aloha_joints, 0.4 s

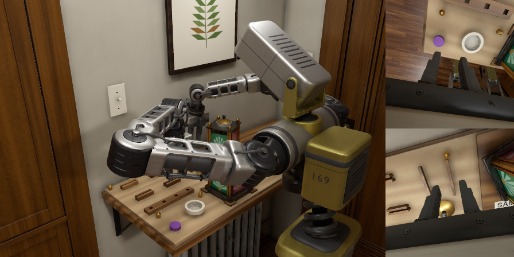R joints 102 18 -109 68 -78 77 -129, 563 -102 120, 10 -1 -99, -6 -100 0, 33. L joints 126 64 -112 130 -71 88 -119, 320 230 184, 0 0 -100, -5 -100 0, 32. Torso joints 418. Base. Camera -369 841 702, 66 -66 -37, -71 -70 -2
[2.201, 1.110, -1.952, 2.277, -1.243, 1.542, -2.077, 0.29, 1.786, 0.314, -1.897, 1.192, -1.367, 1.350, -2.245, 0.30, 0.418, 0.000, 0.000, 0.000]

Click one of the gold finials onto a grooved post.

[2.201, 1.110, -1.952, 2.277, -1.242, 1.542, -2.077, 0.29, 1.628, 0.197, -1.908, 0.880, -1.410, 1.259, -2.411, 0.30, 0.418, 0.000, 0.000, 0.000]
